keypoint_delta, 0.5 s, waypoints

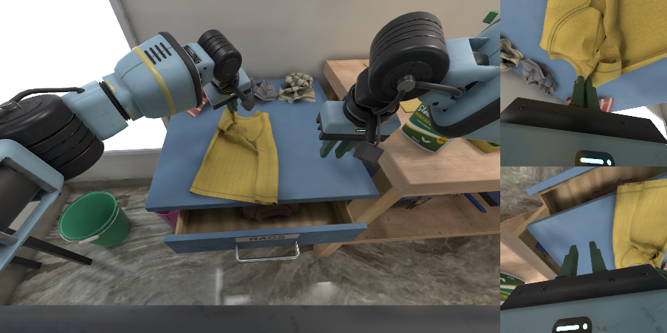R 173 304 278, -2 98 21, -100 -2 2, 22. L -54 357 508, 4 89 45, -88 24 -40, 3. Base. Head 0 52. Camera 568, 0 79 62, 100 0 0

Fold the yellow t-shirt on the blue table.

R500500500500500500500500500 L523527501515498503501495507 B500500500
